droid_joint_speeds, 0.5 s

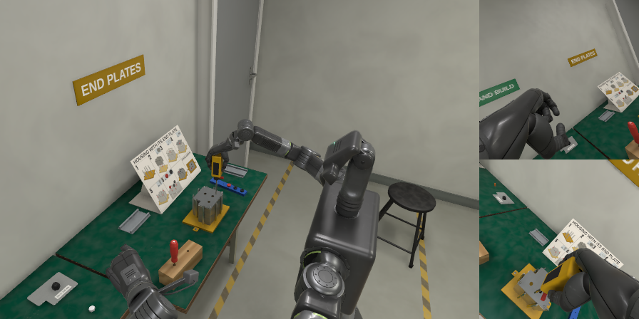R joints 58 57 -37 95 66 -78 16, 536 -339 303, 0 5 -100, 98 19 1, 35, tips 16 22 124, 20 72 125, 4 72 126, -13 67 122, -28 68 109. L joints 97 94 -83 112 127 -30 -18, 449 341 447, 44 -49 -75, -74 27 -61, 7, tips 18 -31 106, 18 -63 108, 6 -44 74, -10 -40 66, -21 -39 60. Torso joints 377. Base. Camera 39 782 1138, 28 -79 -54, -93 -37 7

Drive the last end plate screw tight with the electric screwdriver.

[0.01, -0.19, -0.13, 0.19, -0.38, -0.17, 0.60, 0.79, 0.000, 0.000, 0.000, 0.000, 0.000, 0.000, 0.000, 0.000, 0.000, 0.000, 0.000, 0.000, 0.000, 0.000, 0.000, 0.00, 0.00, 0.00, 0.00, 0.00, 0.00, 0.00, 0.93, 0.000, 0.000, 0.000, 0.000, 0.000, 0.000, 0.000, 0.000, 0.000, 0.000, 0.000, 0.000, 0.000, 0.000, 0.000, 0.000, 0.000, 0.000, 0.000]
